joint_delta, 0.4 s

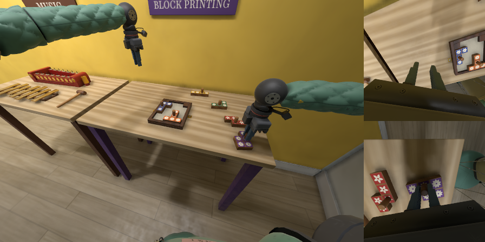R joints 125 78 -122 143 -85 86 -17, 467 -339 43, 0 0 -100, -99 17 0, 17. L joints 111 30 -101 75 108 -95 -10, 917 153 232, 0 0 -100, -81 -58 0, 30. Torso joints 474. Camera 145 -13 441, 75 -9 -66, -12 -99 0

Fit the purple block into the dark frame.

R499494502499503498509483 L500500500500500500500500
